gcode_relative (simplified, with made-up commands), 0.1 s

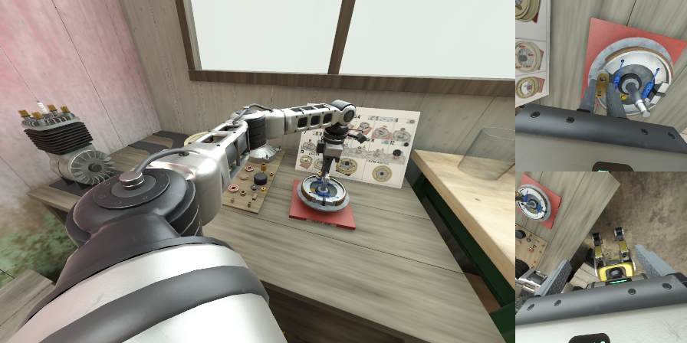R 340 25 488, 0 0 -100, 0 -100 0, 110. L 551 395 98, 0 1 -100, -72 -69 0, 18. Base. Head 60 35. Camera 85 76 450, 42 71 -57, 86 -51 0

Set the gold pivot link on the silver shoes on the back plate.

T2 G91 G1 X0.0 Y0.1 Z-1.0 A-0.1 B-0.2 C0.3 S0.0
